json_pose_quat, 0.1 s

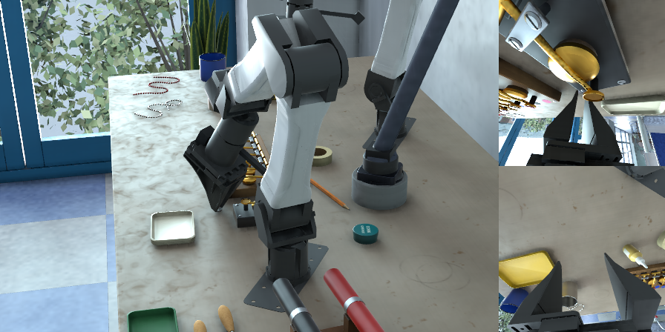R 250 -348 115, 5 5 -100, -56 83 1, 75. L 252 153 14, 50 -11 -86, 20 98 0, 14. Camera -344 1312 705, 38 -82 -43, -91 -41 -3
{"right": {"position": [0.250, -0.348, 0.115], "rotation": [0.029, -0.292, 0.956, 0.016], "gripper": 0.075}, "left": {"position": [0.252, 0.153, 0.014], "rotation": [0.266, 0.098, 0.959, -0.029], "gripper": 0.014}}

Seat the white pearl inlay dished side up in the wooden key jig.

{"right": {"position": [0.251, -0.348, 0.115]}, "left": {"position": [0.251, 0.154, 0.015], "rotation": [0.264, 0.098, 0.959, -0.027], "gripper": 0.012}}
